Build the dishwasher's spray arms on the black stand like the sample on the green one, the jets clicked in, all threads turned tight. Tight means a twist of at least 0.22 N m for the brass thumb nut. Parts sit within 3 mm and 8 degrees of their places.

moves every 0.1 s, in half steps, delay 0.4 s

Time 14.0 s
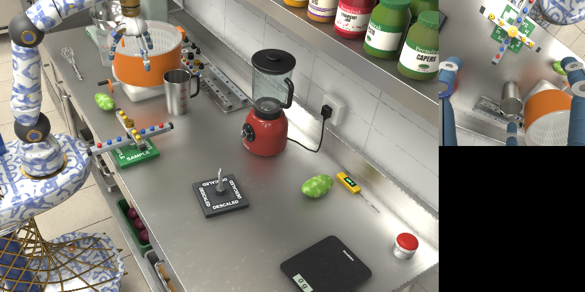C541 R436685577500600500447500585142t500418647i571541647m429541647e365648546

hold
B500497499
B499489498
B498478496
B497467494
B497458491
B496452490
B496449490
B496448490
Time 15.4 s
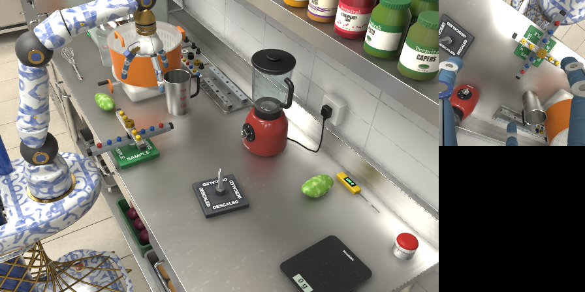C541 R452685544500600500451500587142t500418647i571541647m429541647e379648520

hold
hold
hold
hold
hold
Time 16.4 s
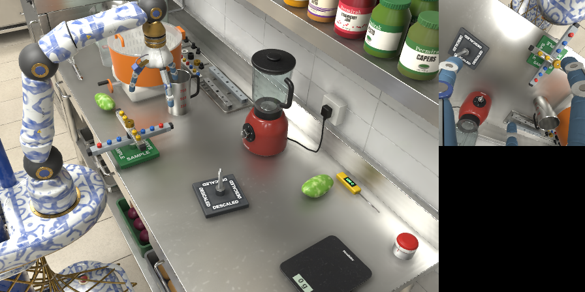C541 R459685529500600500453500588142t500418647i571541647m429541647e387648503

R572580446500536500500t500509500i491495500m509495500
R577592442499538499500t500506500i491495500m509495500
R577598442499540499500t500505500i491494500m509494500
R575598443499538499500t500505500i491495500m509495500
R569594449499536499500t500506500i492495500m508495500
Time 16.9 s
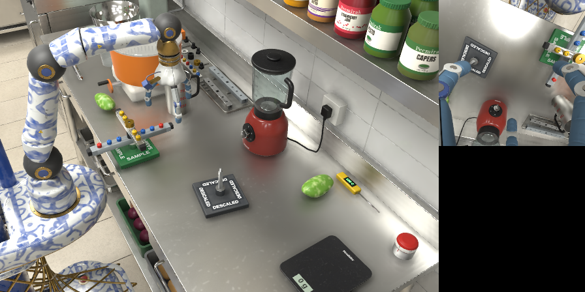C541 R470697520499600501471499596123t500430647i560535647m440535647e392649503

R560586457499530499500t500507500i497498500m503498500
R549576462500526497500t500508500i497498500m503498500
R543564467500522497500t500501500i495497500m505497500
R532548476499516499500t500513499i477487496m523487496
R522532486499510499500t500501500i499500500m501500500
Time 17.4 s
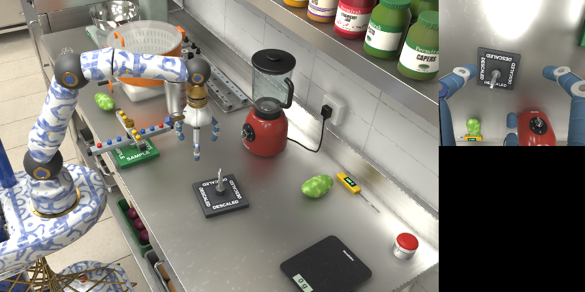C541 R489722506499600500504500600098t500439647i548528647m452528647e407655503

R509516492499506499500t500505500i497499500m503499500
R502504496t500497500i512507501m489507501
Ri507504500m493504500
hold
R500502500
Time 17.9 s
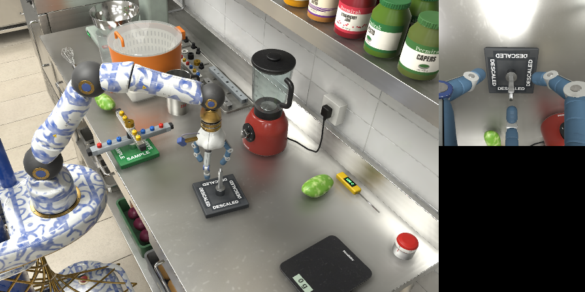C541 R498735499500600500519500598074t500449647i537521646m463521646e418660503

R499516501
R500532503
R501548501
R500556500
R500550500
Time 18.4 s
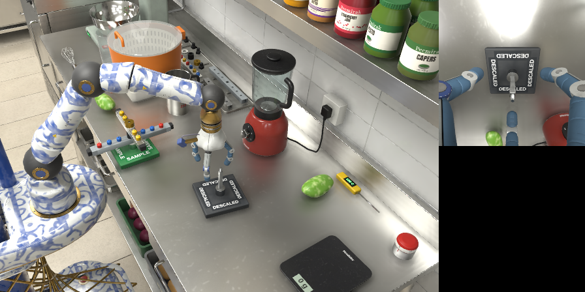C541 R498736499500600500520500598089t500447647i545527647m455527647e418661503

R497536500
R489520497
R483506493
R479498492
R476498492
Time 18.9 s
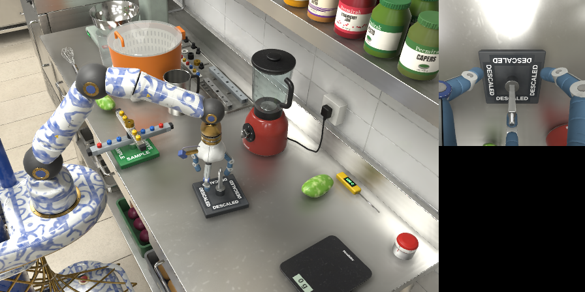C541 R498748499500600500520500598089t500447647i546527647m454527647e420662503

R468498488m504497500
R460498485m508495500
R454498482m515491501
R450496480m524486502
R445496477m532481503
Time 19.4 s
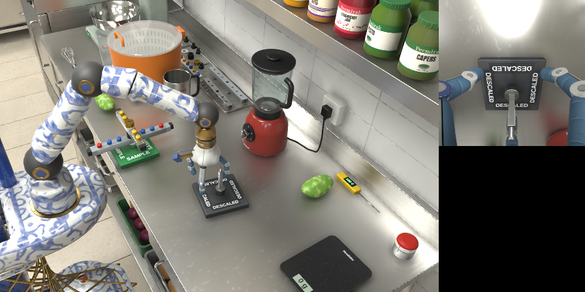C541 R493750498500600500520500598096t500447647i546527647m445532646e418660502

R442500477m539478503
R439502477m546473503
R439506477m554469502
R436508477m560465501
R436512477m565462499
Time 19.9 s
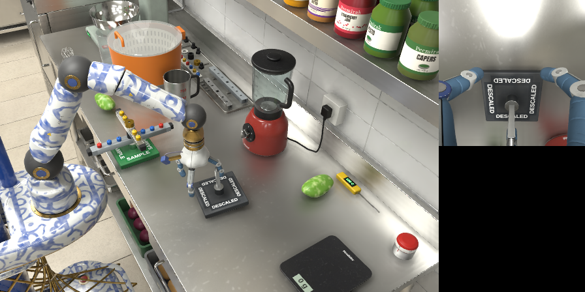C541 R485749495501600500520500598111t500447647i546527647m426543640e410656501

R436516477
R439520477
R440524478
R444526480496500517500
R451518482
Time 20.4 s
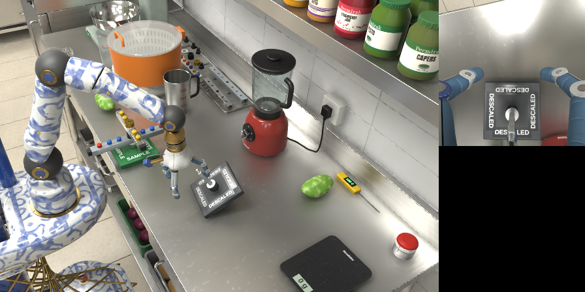C541 R473747491507600501520498598107t500447647i546527647m431540641e398651499

R456500483m485509505
R461496487m468518509
R465498488m462522508
R478498493m468519502
R496500498m476514498
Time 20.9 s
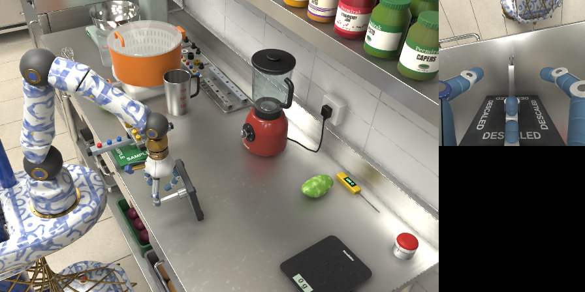C541 R459750486502600501520499598063t500447647i546527647m489506638e389649497

R524498508m482511497
R543498515m488507497
R549494518m494503498
R543490515m500500499
R525492510m509495501
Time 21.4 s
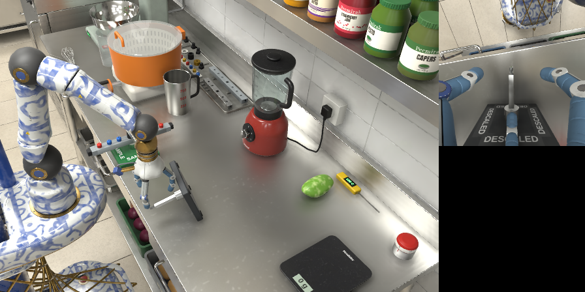C541 R453750484500600500520500598094t500447647i546527647m449530647e383647496

Rm512493502
R501498501m511494502
Rm506497501
Rm503498500
hold
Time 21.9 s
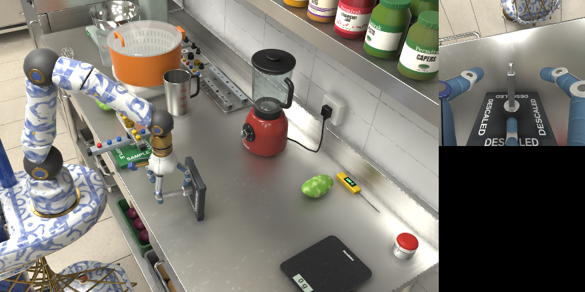C541 R463748487500600500520500598096t500447647i546527647m445532645e391649498

hold
hold
hold
hold
hold
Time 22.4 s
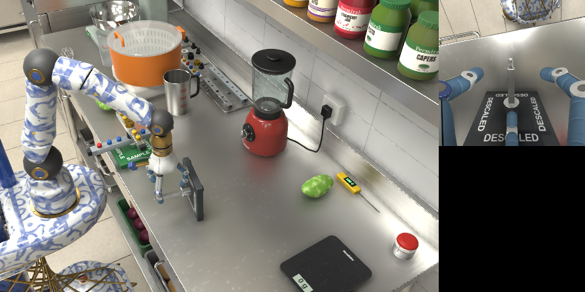C541 R463748488500600500520500598089t500447647i546527647m454526647e391649498

hold
hold
hold
hold
hold
R499500499503500495500t500505500i495497500m505497500
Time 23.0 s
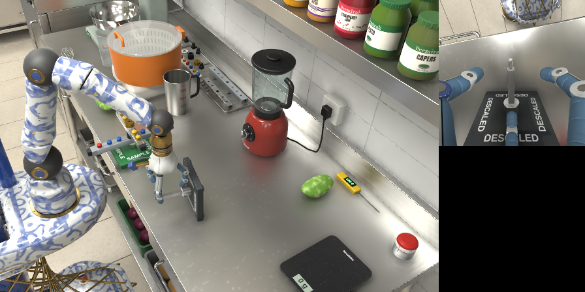C541 R463748488500600500520500598089t500447647i546527647m455526647e391649498

R499502499506498489500t500511500i491494500m510494500
R499502499508498482500t500512500i490494500m510494500
R500504497510498478500t500512500i490494500m510494500
R499504499511498477500t500512500i490494500m510494500
R499504499513498478500t500512500i489494500m510494500
R499504499513496478500t500512500i489494500m511494500
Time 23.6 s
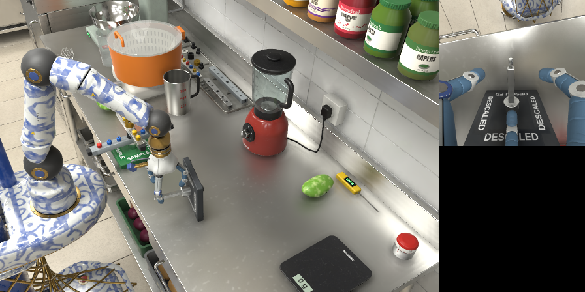C541 R463748488504600502519497598081t500451647i542525647m458524647e389648497

R499504499511496477500t500505499i494497499m505497499
R499506499511498477500t500517494i480488491m520488491
R499506499511498477500t500502500i497498500m503498500
R499506499511498477500t500509497i489494496m511494496
R499504499511498477500t500516492i481489489m519489489
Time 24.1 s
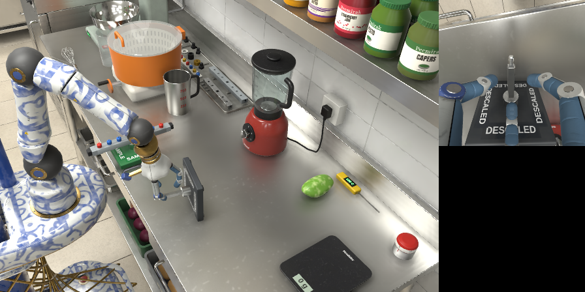C541 R463749488523597512515484598045t500470647i527516647m473516647e381647496

R497504500508498479500t500496502i505503503m495503503
R499504499507498483500i510506505m490506505
R499502499505498488500
R501502499505498490500
hold
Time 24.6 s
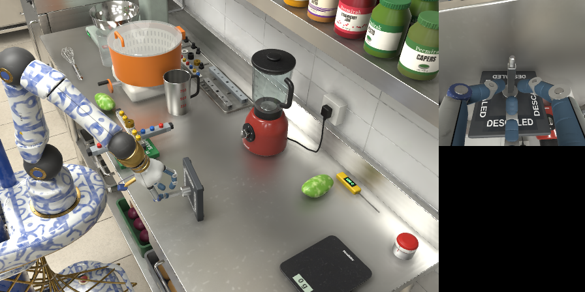C541 R463750487543588521509473596012t500484643i511507642m488507641e375647495

R500500500
hold
hold
R503510503
R507520505
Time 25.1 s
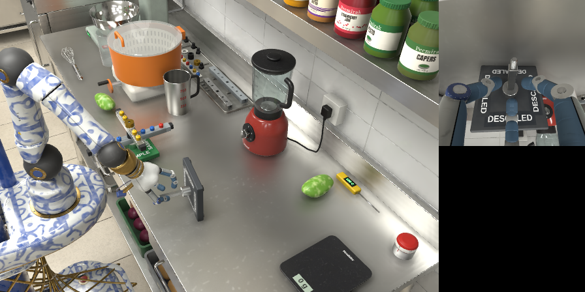C541 R464751487552582525504468595033t500475647i521512646m479512646e375647494

R505522503
R501516501
R500508500
R500504500
R500502500
hold
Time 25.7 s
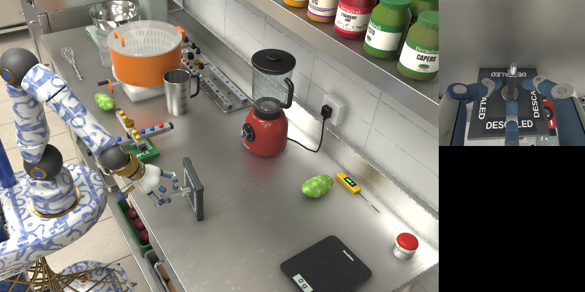C541 R464754488552582525504468595033t500475647i521513646m479512646e378647494

hold
Rt500504500i498499500m502499500
Rt500506500i496497500m504498500
hold
Rt500506500i496497500m504498500
Rt500506500i496498500m504498500
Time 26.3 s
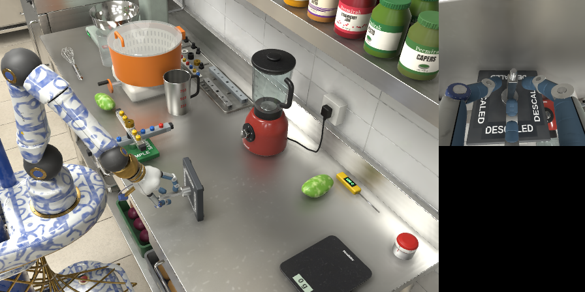C541 R464755488552582525504468595033t500475647i521513647m479512646e379647494

Rt500506500i496498500m504498500
Rt500506500i496498500m504498500
Rt500500499i496498500m504497500
Ri496497500m500499500
Rt500504499i498499499m502498499
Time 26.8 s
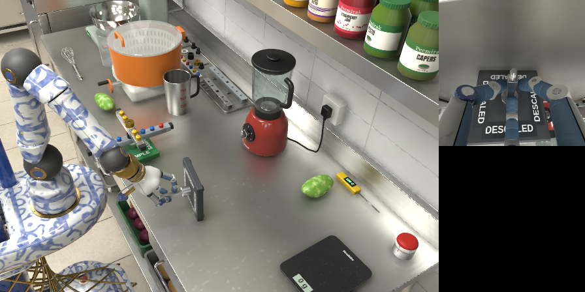C541 R464755488552582525504468595019t500484647i516509647m484510646e379647494

Rt500509497i493496496m508495496
Rt500510497
Ri492495495m509494495
hold
Rm508495496
R503500500m507496497
R508492503t500508496
R517482507i493493495
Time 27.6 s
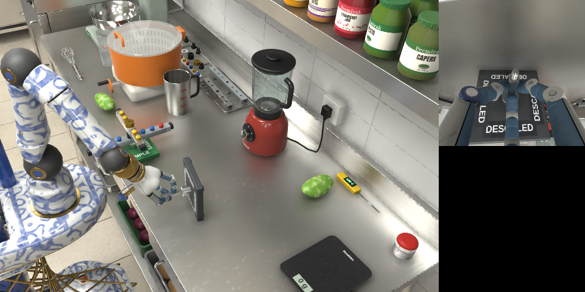C541 R464755488552582525504468595012t500487647i512508646m487508646e379647494

R522476510t500509496i492493495m505497497
R525474510t500509495i490492494m504498497
R525476510t500510495m504498498
R524478508t500511494i489490493m504498498
R524480508m503498498
R525480510499500501500t500512494i489488492m503498498
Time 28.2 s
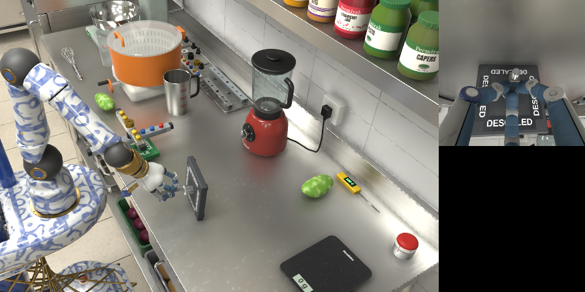C541 R468752489552582525504468595006t500488647i511508646m494504642e379647494

R525482510497500505500t500512494i488486491m504497497
R523484511494502511500t500513493i488485490m505497497
R523488511494502514500t500514493i488484490m506497496
R522490510494502514500t500515492i487483489m508497495
R512492505495500510500t500515491i487482488m509497494
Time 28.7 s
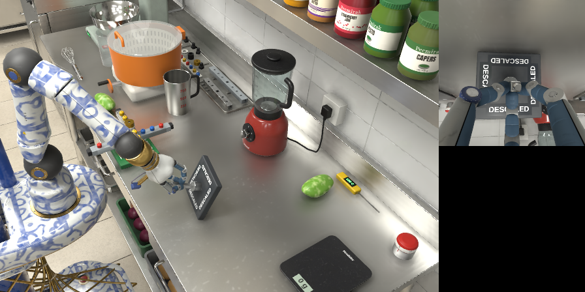C541 R475746491551583524505469595002t500489646i509510646m497502641e380647495

Rt500516491i486481488m510496494
R492498500500500500500t500516490i486479486m511495492
hold
Rt500518489i485477485m513494491
R488500495i484477484m514494490
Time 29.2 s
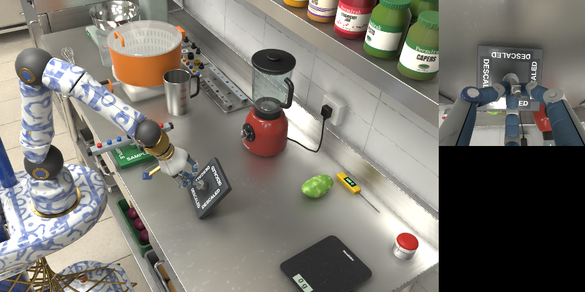C541 R482744494543588520508474596002t500490646i508510646m497502641e386648496

R479500489t500519488i483476483m516494489
R468498483t500520488i483475482m517493487
R464498478t500520487i482474481m518492486
R464498478t500521487i481473480m519492485
R465498475t500521486i480472478m520491484
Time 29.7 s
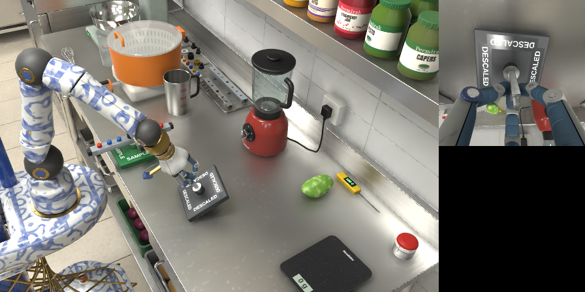C541 R482744494543588520508474596002t500490646i508511646m497503641e386648496

R466498477
R474498483t499522485i478471476m521491482
Rt499523484i478470475m522490481
Ri477470474m522490480
R491498492t499524483i476469473m523490479
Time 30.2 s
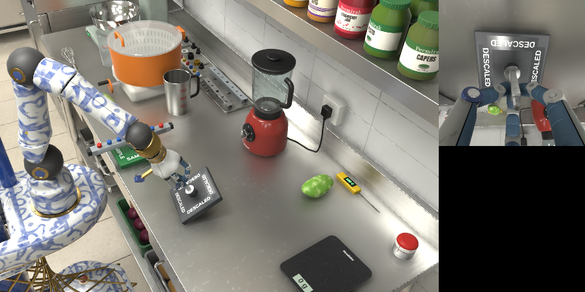C541 R475744490543588520508474596002t500492645i508511646m497504641e382647496

R488498489t499525482i476469472m524490478
R480498483500500503500t499525482i475468471m524489478
R470498476498500504500t499526481i475468470m525489477
R465498473498500504500t499526481m526489476
R463500471498502504500
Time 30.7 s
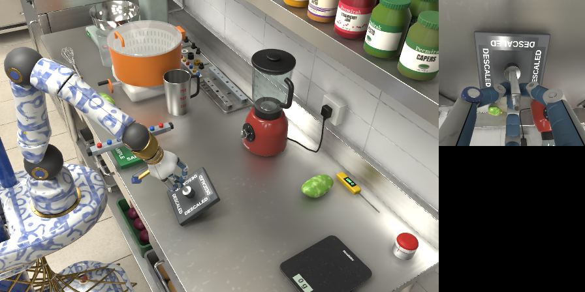C541 R474744490543588520508474596002t500492645i508511646m498504641e380647495

R465500470498502504500
R463498471497500505500
R463500471498500507500
R463500471t499526481i475467470m525489476
R465500473498502504500
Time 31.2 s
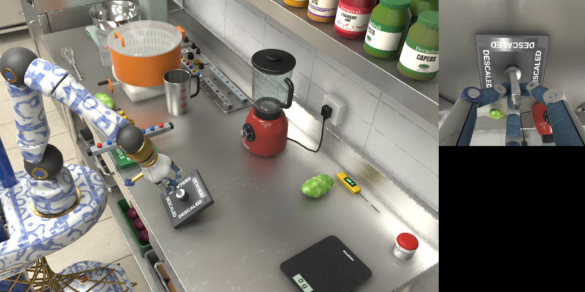C541 R469744486540590519509475597001t500492645i509511646m498504641e377647495

R463500471497500505500
R463500471497500505500
R468500473498500504500
R476502479498502504500i468475469m521484478
R485500486
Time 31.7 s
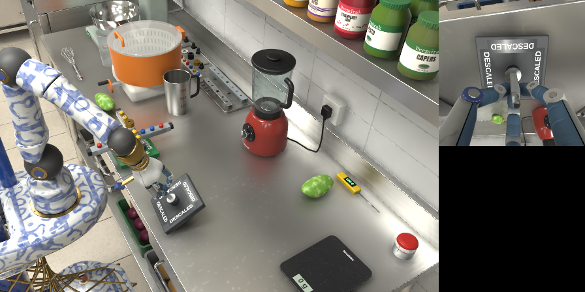C541 R462744481537591518510477597002t500492645i509511646m498504641e374647494

R489500491
hold
R491500492
R497500497498500504500
R504502499497500505500
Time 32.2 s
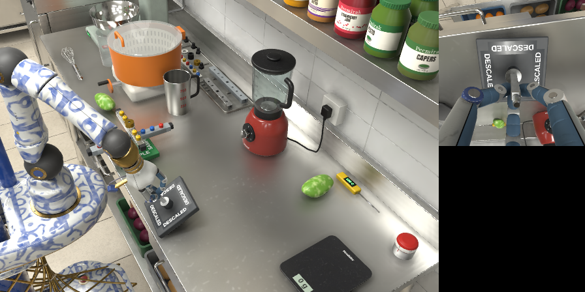C541 R458745478534592517511478597002t500493645i508513646m498504641e371647494

R511504503495502510500i470474470m523485478
R514504506494502511500
R517506507494500514500
R515506505494500514500
R512506505494502514500
R508506503492502512500
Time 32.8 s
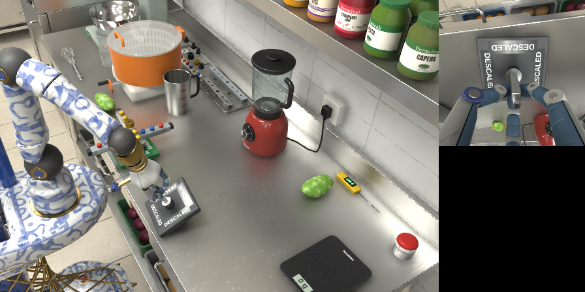C541 R460745479531594515511481598002t500493645i508513646m498504641e375647494

R507508502492502512500
R507508502494500514500
R505508503495500512500
R504508502494500511500
R500508500495502510500
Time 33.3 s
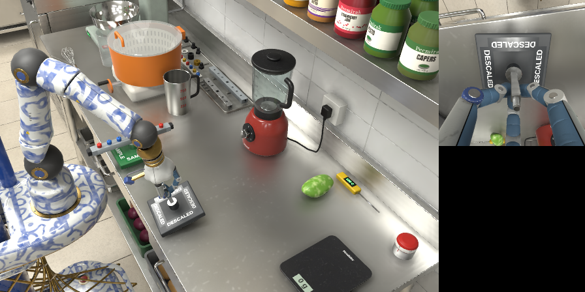C541 R466747481519598509513488598002t500493645i508513646m497505641e385648495

R497506500495502510500
R496504501497500508500
R494504500497500508500
R494502500497500505500
R497498500497502505500
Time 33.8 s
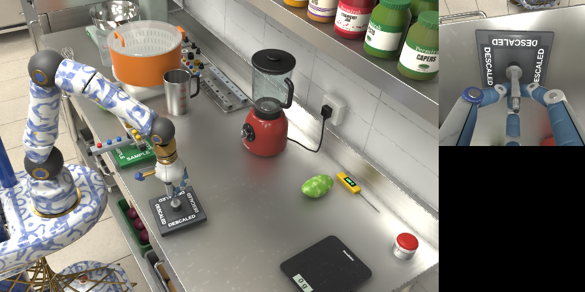C541 R471749483510599504514494599002t500493645i507513645m497504641e394650497

R499500501498502504500
R499502501498500504500
R501502501i470475470m522485478
R501504501499500501500
Rt500525482i478476475m523487478
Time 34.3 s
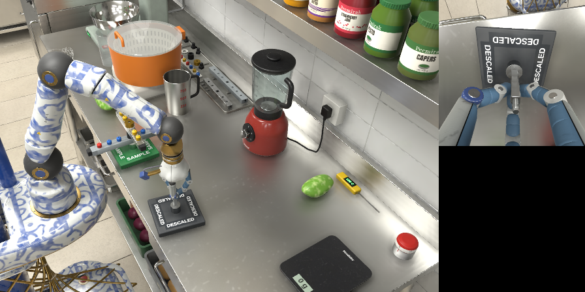C541 R472751483503600501514498599002t500493645i507513645m497504641e400651498

Ri480477477
Rt500494503i511495506m492507506
Ri509493506
Ri508493505
Ri503492502
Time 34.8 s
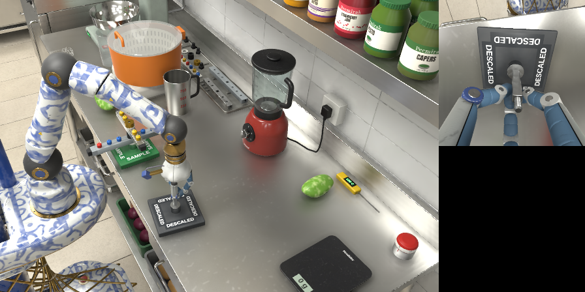C541 R472751483501600500514500599000t500494644i497511641m496500641e401652499

R499500499t500501499i502494499m502501499
R506498500t500492501i512500501m494505501
R515498505t500472502i530511503m478514502
R525492513t500465501i540519501m466520501
R531488523t500466499i538518499m470518500
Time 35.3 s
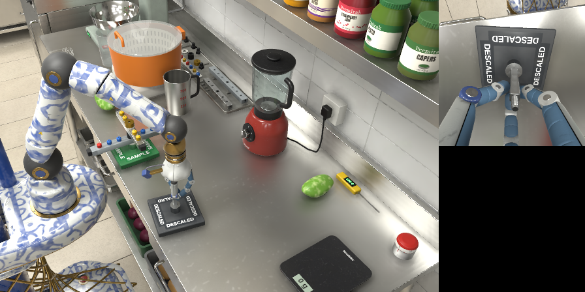C541 R472751484501600500514500599006t500488647i502509646m488505646e401652499

R528488540500490497500i523511497m481511498
R521492556500480494500
R520492579499470490500i503501499
R524492602496462487500
R527498620495454486500
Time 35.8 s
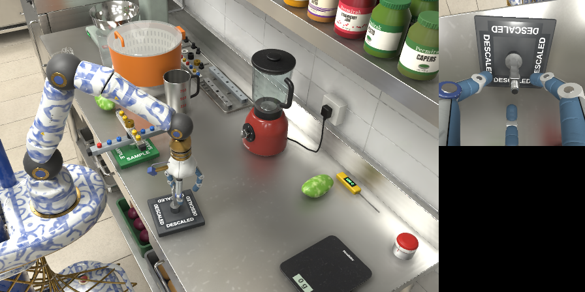C541 R477749486501600500514500599072t500455648i537523648m462522648e405653500

R531506631495450483500
R532510635492450483500
R533510636492450483500
R531510636490450482500
R531510636490450482500
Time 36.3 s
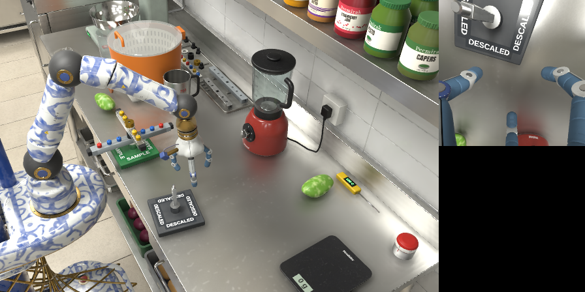C541 R484748508509600498486503599092t500446647i547527646m453527646e404654505

R531510636487450482500
R532512635485450484500
R532512635484450482500
R532510635483452483500
R534510634481452482500
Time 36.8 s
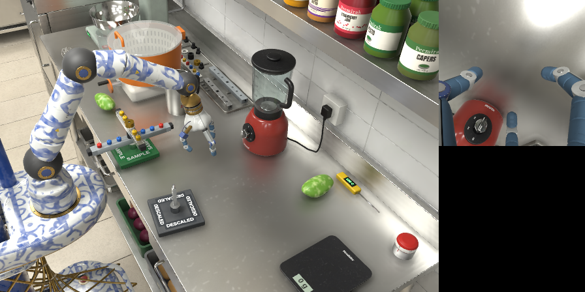C541 R494750543525597497445516582092t500446647i547527646m453527646e410658516

R535512632478452482500
R531514625480456483500
R528516612481462485500
R525518593482468486500
R520518576485472489500
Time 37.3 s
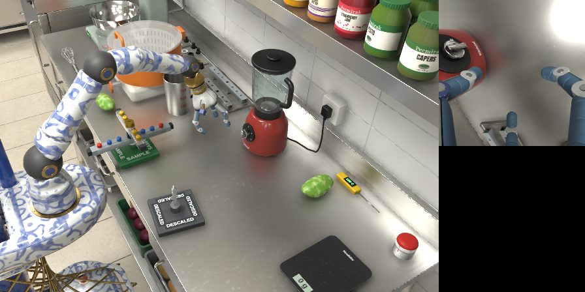C541 R504753578539592496419536547092t500446647i547527646m453527646e418671534

R515516556489480491500
R511512539493486493500
R507506520
hold
hold
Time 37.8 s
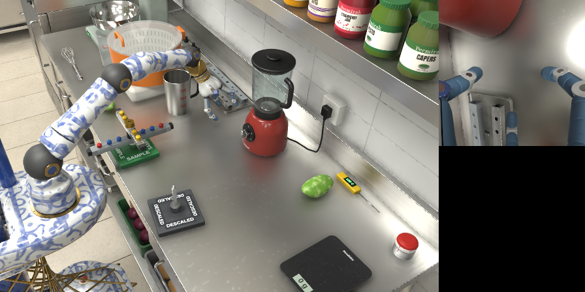C541 R511757605550587495414550511092t500446647i547527646m453527646e424692551

hold
hold
hold
R514504501
R528512502
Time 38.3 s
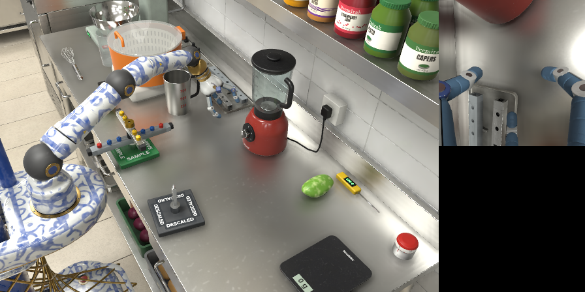C541 R513758611553585495415553504092t500446647i547527646m453527646e425698555

R533522500
R526526499
R516528499
R508528500
R503522500
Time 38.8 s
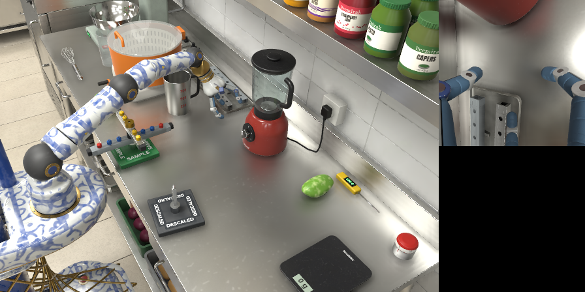C541 R517760611553585495415553504092t500446647i547527646m453527646e426703555

R500516500
hold
hold
hold
R496500493499502501500
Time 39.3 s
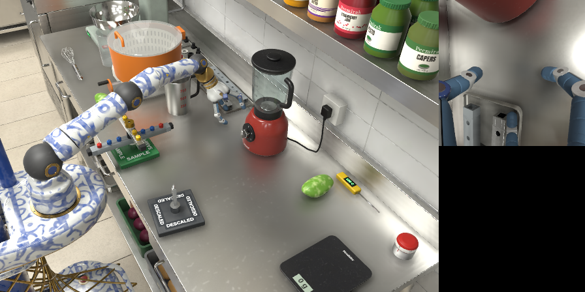C541 R520767611553585495415553504092t500446647i547527646m453527646e429711556

R491500484500506503500
R490500477500510506500
R487500474501512507500
R486502469502514509500
R485502462502516511500m506502501
R484502461501518513500m507502501
